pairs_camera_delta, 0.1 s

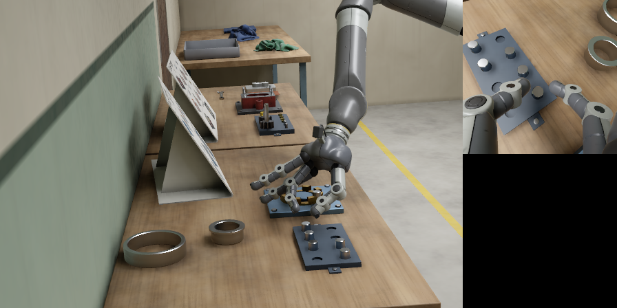R 165 113 1581, -40 82 -41, -83 -13 54, 27, tips 0 -26 176, 30 124 158, 0 24 178, -30 125 157. Base. Camera 612, -6 -96 -27

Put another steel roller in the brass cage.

position x=+1 y=+8 z=+0 rotation rx=-1.0 ry=-1.2 rz=-0.1 grip=+1 thumb thumb_x=+0 thumb_y=-1 thumb_z=+0 index index_x=+0 index_y=+0 index_z=+0 middle middle_x=+0 middle_y=+0 middle_z=+0 ring ring_x=+0 ring_y=+0 ring_z=+1 | base forward=+0 left=+0 turn_left=+0.0
